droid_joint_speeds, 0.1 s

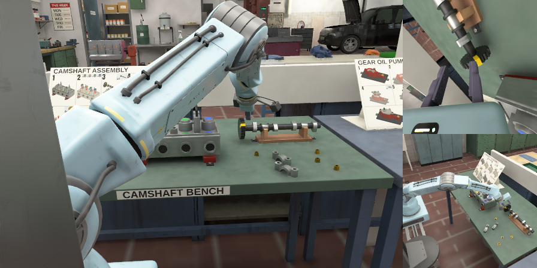R joints 46 62 35 63 -51 33 -83, 741 -371 112, 57 -18 -80, -74 30 -60, 36. Torso joints 502. Base. Camera -208 -170 395, 94 -4 -34, -5 -100 -2

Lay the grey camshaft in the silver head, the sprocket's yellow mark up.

[0.04, 0.14, -0.03, 0.03, -0.26, -0.35, -0.45, 0.49, 0.000, 0.000, 0.000, 0.00]
